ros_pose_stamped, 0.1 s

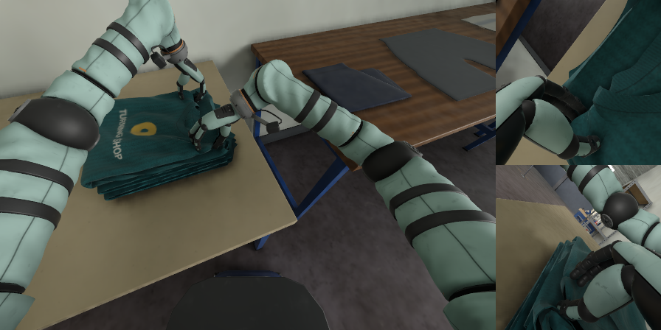R 494 99 85, -14 40 -91, -32 85 42, 29, tips 13 19 105, 18 61 105, 4 60 105. L 689 182 82, -8 42 -90, -35 84 42, 30, tips 13 -18 104, 18 -60 105, 3 -60 105. Base. Head 0 40. Camera 232 0 406, 54 0 -84, 0 -100 0
right_pose: {position: {x: 0.4935, y: 0.0995, z: 0.0855}, orientation: {x: 0.174, y: -0.961, z: -0.213, w: 0.032}}
right_gripper: {position: 0.0294}
right_thumb: {thumb_x: 0.0127, thumb_y: 0.0185, thumb_z: 0.1048}
right_index: {index_x: 0.0178, index_y: 0.0606, index_z: 0.1054}
right_middle: {middle_x: 0.0038, middle_y: 0.0604, middle_z: 0.1054}
left_pose: {position: {x: 0.6894, y: 0.1824, z: 0.0817}, orientation: {x: 0.182, y: -0.958, z: -0.219, w: 0.001}}
left_gripper: {position: 0.0299}
left_thumb: {thumb_x: 0.0126, thumb_y: -0.0178, thumb_z: 0.1042}
left_index: {index_x: 0.0177, index_y: -0.0603, index_z: 0.1051}
left_middle: {middle_x: 0.0031, middle_y: -0.0605, middle_z: 0.1048}
base: {forward: 0.0000, left: 0.0000, turn_left: 0.000}
head: {pan: 0.000, tilt: 0.698}

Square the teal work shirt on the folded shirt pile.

right_pose: {position: {x: 0.4927, y: 0.1015, z: 0.0847}, orientation: {x: 0.173, y: -0.961, z: -0.212, w: 0.032}}
right_gripper: {position: 0.0297}
right_thumb: {thumb_x: 0.0129, thumb_y: 0.0190, thumb_z: 0.1049}
right_index: {index_x: 0.0178, index_y: 0.0607, index_z: 0.1054}
right_middle: {middle_x: 0.0038, middle_y: 0.0605, middle_z: 0.1053}
left_pose: {position: {x: 0.6882, y: 0.1856, z: 0.0799}, orientation: {x: 0.182, y: -0.958, z: -0.220, w: 0.003}}
left_gripper: {position: 0.0302}
left_thumb: {thumb_x: 0.0128, thumb_y: -0.0181, thumb_z: 0.1045}
left_index: {index_x: 0.0178, index_y: -0.0604, index_z: 0.1052}
left_middle: {middle_x: 0.0032, middle_y: -0.0607, middle_z: 0.1050}
base: {forward: -0.0001, left: 0.0000, turn_left: 0.000}
